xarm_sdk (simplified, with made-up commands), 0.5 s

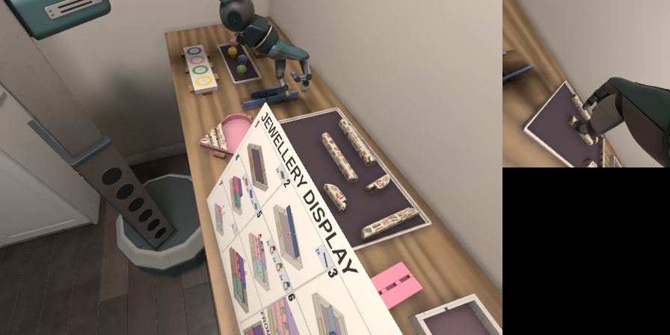R 352 -479 998, -12 -36 -93, 81 -58 12, 17, tips 15 25 125, 15 69 125, 6 44 74. Base. Camera -156 -739 1396, 46 39 -80, 62 -78 -2
arm.set_servo_cartesian([352.4, -478.8, 997.7, 172.7, 20.9, 51.8])
arm.set_gripper_position(146)
arm.move_thumb(14.8, 24.7, 124.7)
arm.move_index(15.3, 68.6, 125.4)
arm.move_middle(6.4, 43.8, 74.2)
base.move(0.0, 0.0, 0.0)

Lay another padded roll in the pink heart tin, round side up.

arm.set_servo_cartesian([352.9, -477.3, 997.5, 172.7, 21.0, 51.8])
arm.set_gripper_position(144)
arm.move_thumb(14.9, 24.6, 124.7)
arm.move_index(15.2, 68.8, 125.4)
arm.move_middle(6.2, 43.3, 73.5)
base.move(-35.5, 0.7, -4.0)
